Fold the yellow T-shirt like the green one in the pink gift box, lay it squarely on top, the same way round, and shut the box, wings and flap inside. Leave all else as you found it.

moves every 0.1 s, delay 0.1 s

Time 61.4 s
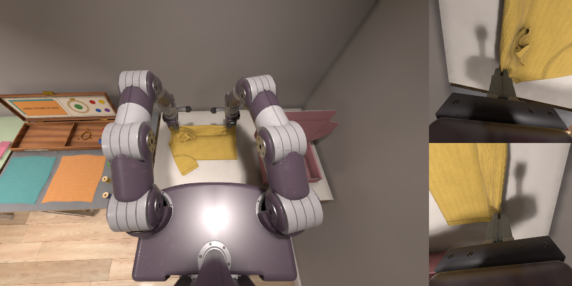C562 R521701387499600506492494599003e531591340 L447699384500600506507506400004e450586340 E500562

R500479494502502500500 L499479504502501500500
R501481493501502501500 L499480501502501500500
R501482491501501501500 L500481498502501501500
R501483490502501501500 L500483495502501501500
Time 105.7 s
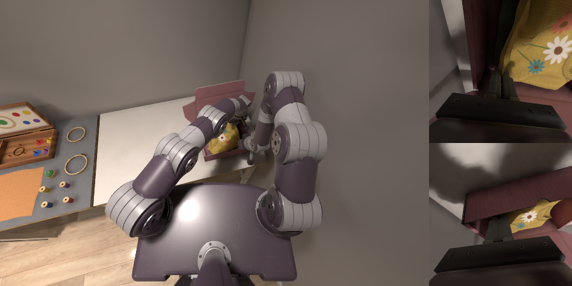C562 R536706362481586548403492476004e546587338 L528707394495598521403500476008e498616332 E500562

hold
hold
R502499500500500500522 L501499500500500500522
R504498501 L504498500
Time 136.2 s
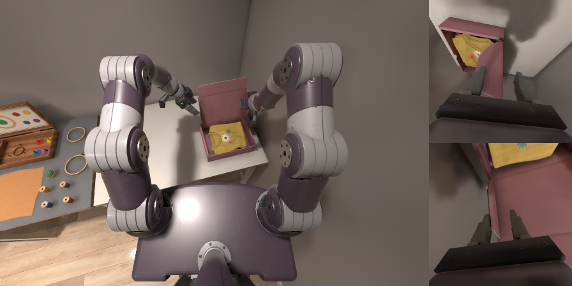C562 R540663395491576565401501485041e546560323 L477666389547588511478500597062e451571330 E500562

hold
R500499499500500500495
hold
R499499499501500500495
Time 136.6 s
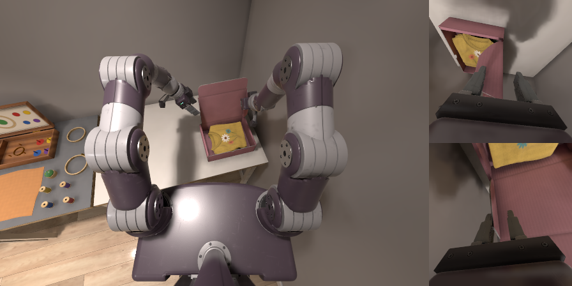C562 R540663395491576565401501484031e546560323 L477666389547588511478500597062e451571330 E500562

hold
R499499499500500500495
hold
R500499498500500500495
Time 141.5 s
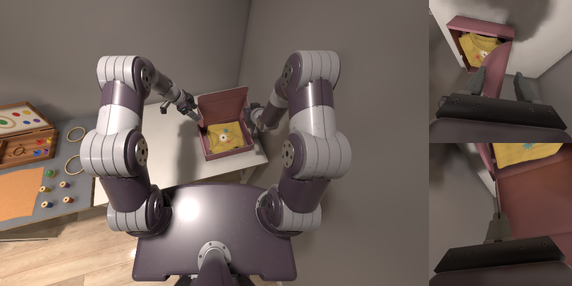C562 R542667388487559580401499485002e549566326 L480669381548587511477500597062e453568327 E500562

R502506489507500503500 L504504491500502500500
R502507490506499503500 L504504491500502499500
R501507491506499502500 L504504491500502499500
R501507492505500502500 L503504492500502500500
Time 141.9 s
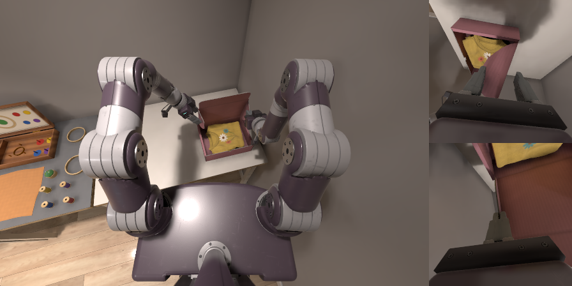C562 R544669384485548586401498484002e552574328 L481671377549587509480501598062e453569327 E500562

R501506493504500502500 L502504493500502500500
R501506494502500502500 L502503495
R501505495501500502500e504509506 L502502496500501500500
Re503505505 L501501497
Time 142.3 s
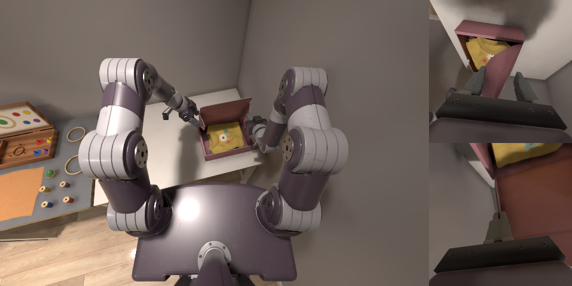C562 R544671381485541590401497484002e553579331 L482672375549587508483501599062e454569327 E500562

hold
hold
hold
hold
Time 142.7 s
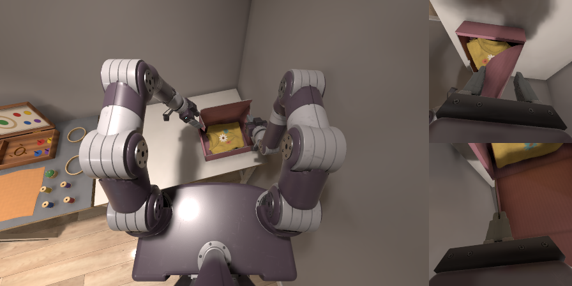C562 R544672381484540590401497484002e554580331 L482674375549587508484501599062e454570327 E500562

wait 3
R499502498
R499503497499499500500 L501500499500501500500
R500505496500499501500 L501502497500502500500
R500506495500500501500 L502503496500502499500
R500507494500500501500 L502503495500502499500
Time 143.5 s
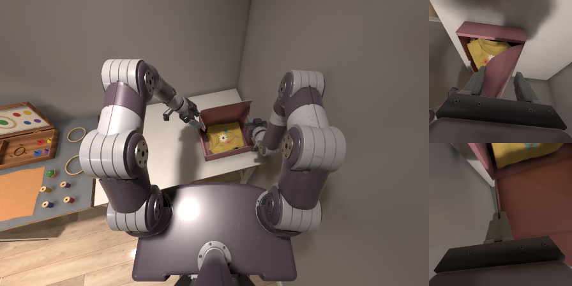C562 R545673380484538591401497484002e554583332 L482674374549587506486501599062e454571328 E500562

R500508493501499501500 L501504495501503500500
R500509492501499501500 L502504494501503500500
R500510492500500501500 L502505494500503500500
R500510492500500501504 L502505495500504500500
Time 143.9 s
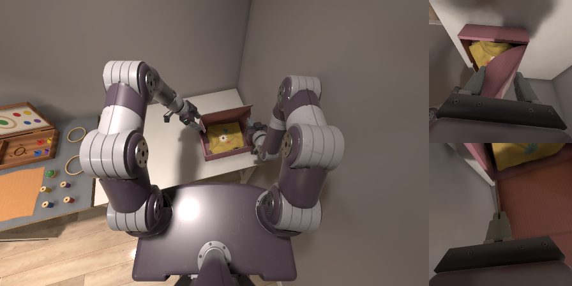C562 R545675378484535592401496484002e555588333 L483676372549587505490500599062e454572328 E500562

R500510492500499501500 L502506495500504500500
R500511493 L502505495500504499500
R500511493499499500500 L502505494500504499500
R500511494 L501505495500504500500
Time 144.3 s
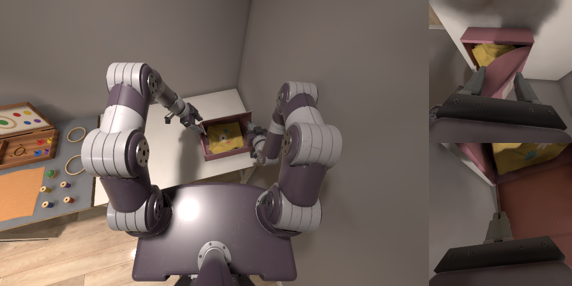C562 R545679375484533593401496484003e557594334 L484679370550587502496500600063e454574329 E500562

R500510495 L501505496500503500500
R500509495 L501505496500502499500
R500508496499500501500 L502504496500502499500
R500506497 L501502497500502500500
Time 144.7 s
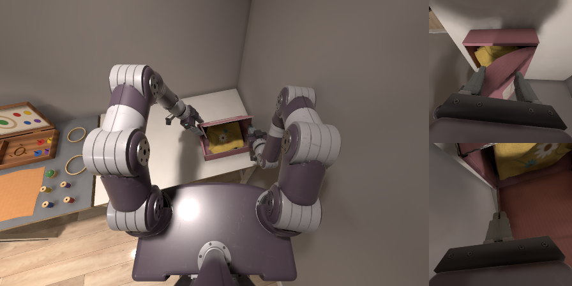C562 R546682373483532593401496484003e558598334 L484681369550586499501501600063e454576330 E500562

R500504498 L501501498
hold
R499502499
hold
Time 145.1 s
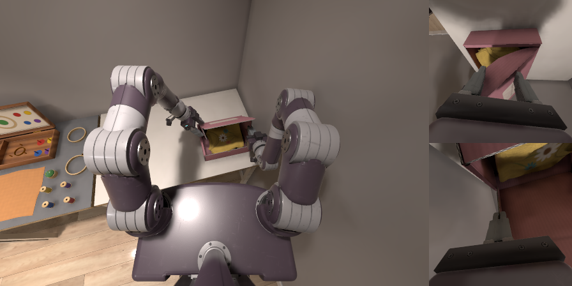C562 R546683373483532593401496484002e558599334 L485682368550586498502501600063e455576330 E500562

L500498500500500500518
L497494499
L494489497
L491482496
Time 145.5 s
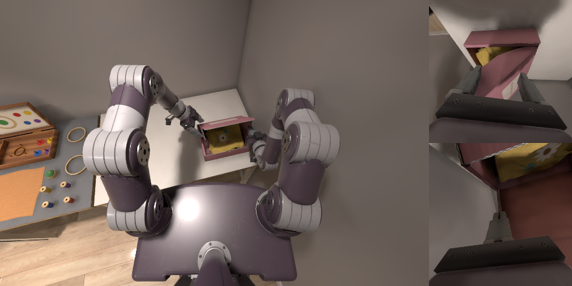C562 R546683372483532593401495484002e558599334 L483680368550587498502501600081e454574329 E500562

L489476496
L488469495500498500500
L489463495500497500500
L493459495500494501500
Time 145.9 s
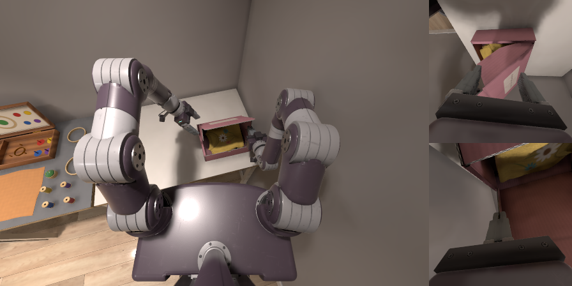C562 R546683372483532593401495484002e558599334 L479668366550587500500500600081e451565322 E500562

L499457496499490502500
L509458497499487503500
L519462498499487503500
L528471499499491502500
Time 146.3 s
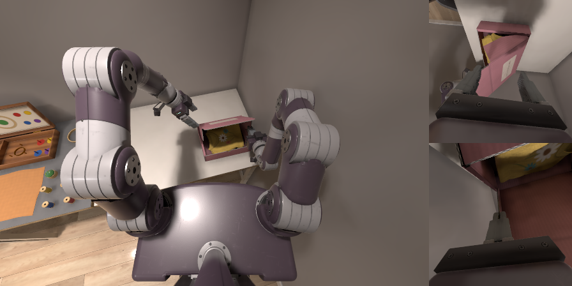C562 R546683373483532593401495484002e558599335 L482651365546589508482500598081e454552311 E500562

L533480501500495501500
L535490502500498500500
L534498503
L532505504
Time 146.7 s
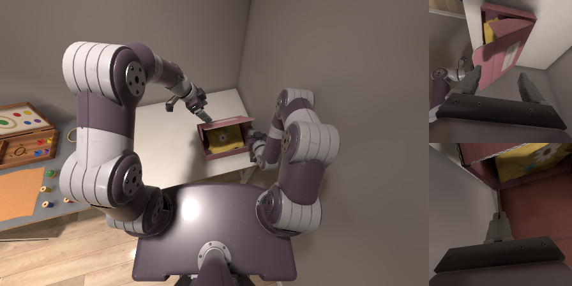C562 R546683373483532593401495484002e558599335 L496646366544589510478500597081e461550309 E500562

L528509505
L523512505
L518514503
L512514499
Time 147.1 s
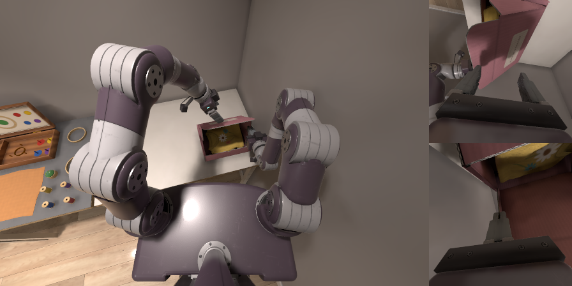C562 R546683372483532593401495484002e558599334 L506651368544589509478501598081e466554313 E500562

L508513494
L504512492
L502512491
L501514491
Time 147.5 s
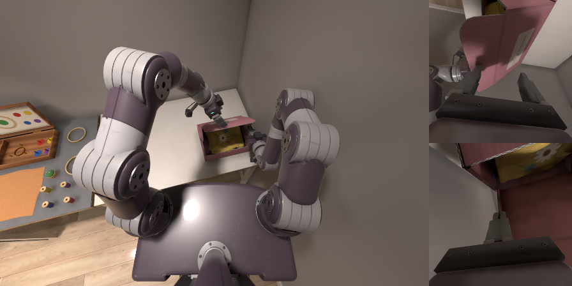C562 R546684372483532593401495484002e558599334 L509656366545589509478501598081e468556313 E500562

L500515492
L500516494
L499517496501499501500
L499516498
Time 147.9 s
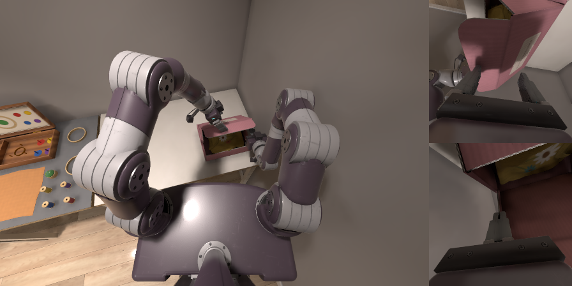C562 R546684373483533593401495484002e558599335 L509662363545589509477501597081e469559315 E500562

L499515500
L498515502
L498514503
L498513503
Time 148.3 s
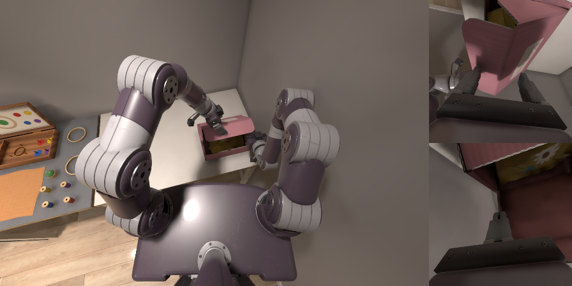C562 R546684373483533593401495484002e558598334 L509667363544589509477501597081e469563317 E500562

L498510503
L498506501
L499503500
L499502500
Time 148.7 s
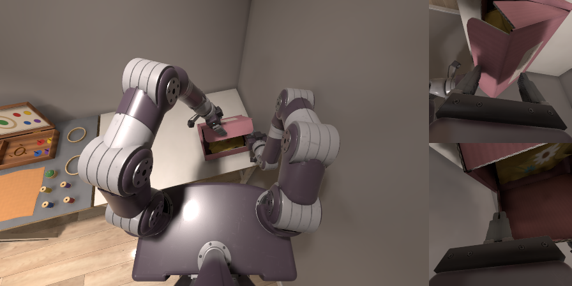C562 R546684373483533593401495484002e558599334 L509669364544589509477501597081e470564318 E500562

hold
hold
L499499499
L499496498
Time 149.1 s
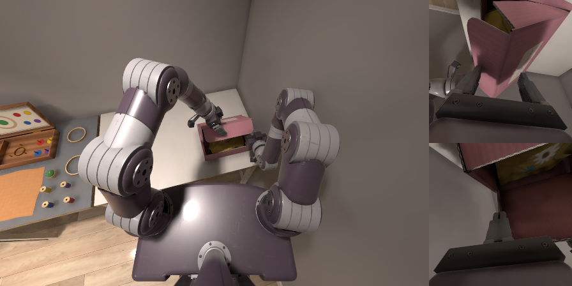C562 R546684373483533593401495484002e558598334 L509669364544589509477501597081e470564318 E500562

L500495497
L500495497
L499496498
hold
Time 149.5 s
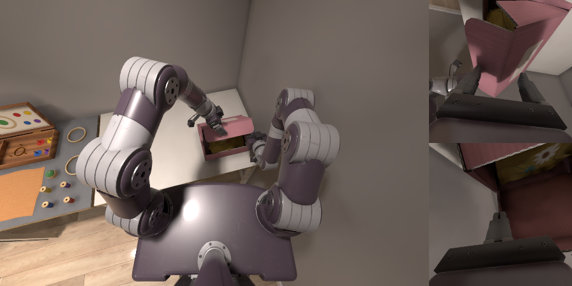C562 R546684373483533593401495484002e558598334 L509667363544589510477501597081e470563316 E500562

hold
hold
R501498496499500500512
R503496493497500499500
R505495489495500498500
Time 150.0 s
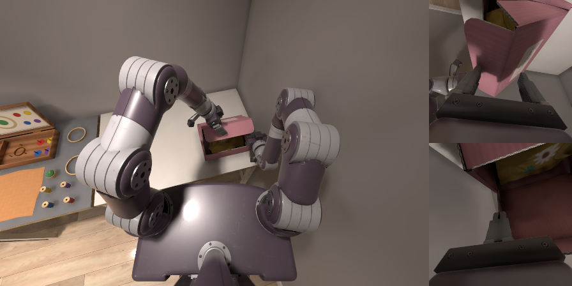C562 R546683372483534592401495484014e559597334 L509667363544589510477501597081e469562316 E500562

R505495486494500496500
R506495483492500494500
R507495482490500492500
R508494484488500492500
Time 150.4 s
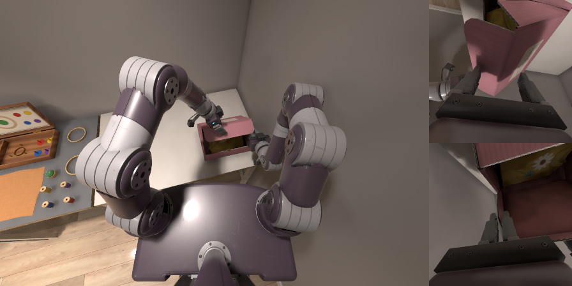C562 R549682366486545588401500484014e560588331 L509667363544589510477501597081e469563317 E500562

R510493486486501493500
R511489489485501493500
R510484491485499493500
R507478493486497493500
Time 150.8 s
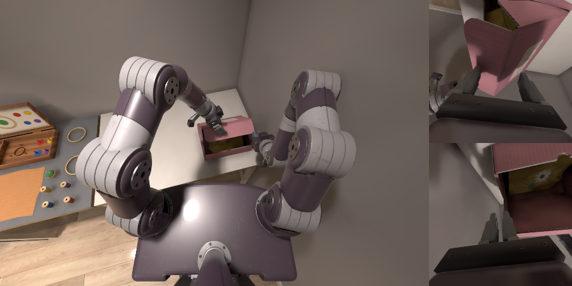C562 R553678360492563577402507484014e560571325 L509667363544589510477501597081e469563317 E500562

R503474496489494492500
R499474499492492492500
R496476501494491493500
R495481502496491494500
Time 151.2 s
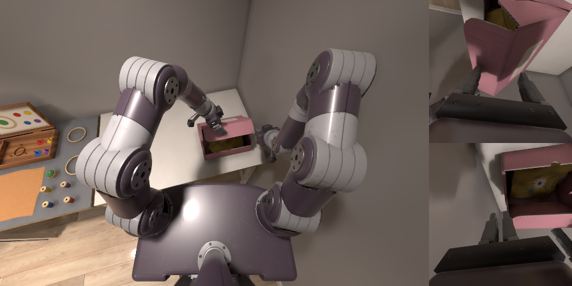C562 R554668359493574567405515474014e556555314 L509667364544589510477501597081e469563317 E500562

R495485502498492495500
R496489501500494497500e497491486
R498492501500496498500e498495489
Re499497494
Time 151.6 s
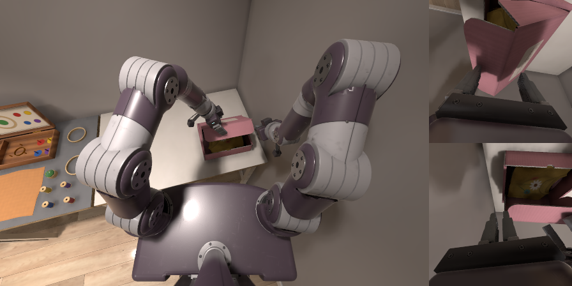C562 R552661360491576564409520463014e555549308 L509667364544589510477501597081e469562316 E500562

R499498500
hold
R499499499
R499499499500499499538
R495496499501495497500
